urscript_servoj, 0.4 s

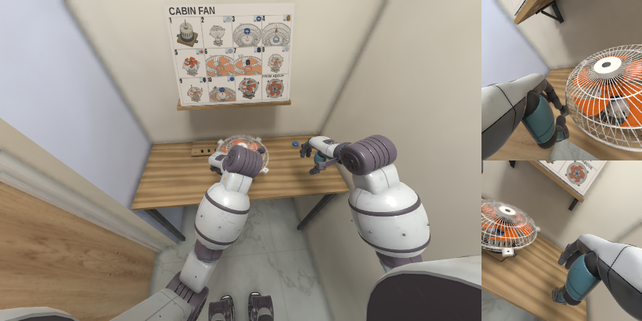R joints 10 31 8 140 26 -90 17, 509 -314 229, 13 -1 -99, 99 1 12, 58, tips 22 19 153, 34 97 155, 9 97 155. L joints 22 -4 -33 122 -42 -115 54, 528 36 160, 5 4 -100, -70 -71 -6, 6, tips 24 -38 133, 27 -76 133, 8 -55 86. Torso joints 540. Base. Head -5 51. Camera 140 -7 732, 62 -6 -78, -9 -100 0
servoj([0.1808, 0.5338, 0.1310, 2.4366, 0.4548, -1.5739, 0.3034]) # right
rq_move(131) # right
set_thumb([0.022, 0.019, 0.153]) # right
set_index([0.034, 0.097, 0.155]) # right
set_middle([0.009, 0.097, 0.155]) # right
servoj([0.3908, -0.0625, -0.5823, 2.1363, -0.7379, -2.0081, 0.9507]) # left
rq_move(241) # left
set_thumb([0.024, -0.038, 0.133]) # left
set_index([0.027, -0.076, 0.133]) # left
set_middle([0.008, -0.055, 0.086]) # left
set_torso([0.540])
set_base([0.000, 0.000, 0.0000])
set_head([-0.0900, 0.8943])

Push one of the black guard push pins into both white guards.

servoj([0.1827, 0.5339, 0.1304, 2.4338, 0.4552, -1.5735, 0.3029]) # right
set_thumb([0.021, 0.019, 0.153]) # right
set_index([0.034, 0.098, 0.155]) # right
set_middle([0.009, 0.098, 0.154]) # right
servoj([0.3912, -0.0564, -0.5830, 2.1267, -0.7243, -2.0090, 0.9608]) # left
rq_move(239) # left
set_thumb([0.024, -0.039, 0.133]) # left
set_index([0.026, -0.080, 0.137]) # left
set_middle([0.008, -0.054, 0.091]) # left
set_base([0.000, 0.000, -0.0003])
set_head([-0.0890, 0.8943])
